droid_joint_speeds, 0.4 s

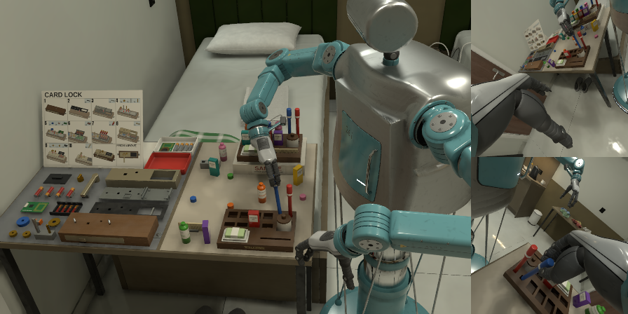R joints 36 69 -54 128 93 -45 -33, 314 -163 952, -7 20 -98, 25 95 18, 11, tips 16 32 124, 25 58 126, 7 57 126. L joints 65 87 -63 122 106 -56 -34, 376 305 1045, 0 0 -100, -47 88 0, 96, tips 15 12 123, 21 -106 124, 4 -106 125. Torso joints 361. Base. Camera 727 971 1854, -21 -80 -55, -95 31 -9

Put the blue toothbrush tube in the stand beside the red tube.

[-0.02, -0.01, 0.00, -0.05, 0.08, 0.01, -0.08, 1.00, 0.000, 0.000, 0.000, 0.000, 0.000, 0.000, 0.000, 0.000, 0.000, 0.00, 0.00, 0.00, 0.00, 0.00, 0.00, 0.00, 0.00, 0.000, 0.000, 0.000, 0.000, 0.000, 0.000, 0.000, 0.000, 0.000, 0.000, 0.000, 0.000, 0.000]
